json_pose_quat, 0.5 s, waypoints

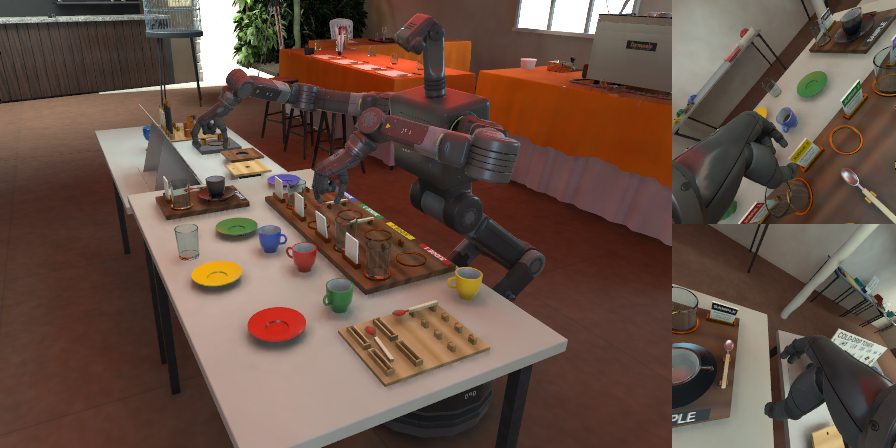R 620 -417 154, 0 0 -100, 88 -48 0, 72, tips 15 3 124, 24 90 125, 6 90 125, -10 40 66, -21 39 59. L 474 142 133, 5 -1 -100, -94 33 -5, 15, tips 15 -25 124, 15 -68 125, 6 -43 74, -10 -40 66, -21 -39 59. Base. Camera 1047 1266 622, -43 -81 -40, -89 46 1
{"right": {"position": [0.620, -0.417, 0.154], "rotation": [0.002, -0.861, -0.508, 0.001], "gripper": 0.072, "thumb": [0.015, 0.003, 0.124], "index": [0.024, 0.090, 0.125], "middle": [0.006, 0.090, 0.125], "ring": [-0.010, 0.040, 0.066], "little": [-0.021, 0.039, 0.059]}, "left": {"position": [0.474, 0.142, 0.133], "rotation": [0.018, -0.580, 0.814, -0.017], "gripper": 0.015, "thumb": [0.015, -0.025, 0.124], "index": [0.015, -0.068, 0.125], "middle": [0.006, -0.043, 0.074], "ring": [-0.010, -0.040, 0.066], "little": [-0.021, -0.039, 0.059]}, "base": [0.000, 0.000, 0.000]}

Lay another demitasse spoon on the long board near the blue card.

{"right": {"rotation": [0.001, -0.861, -0.508, 0.001], "thumb": [0.015, 0.003, 0.125], "ring": [-0.010, 0.041, 0.066], "little": [-0.020, 0.038, 0.059]}, "left": {"position": [0.461, 0.331, 0.137], "rotation": [0.006, -0.316, 0.949, -0.010]}}
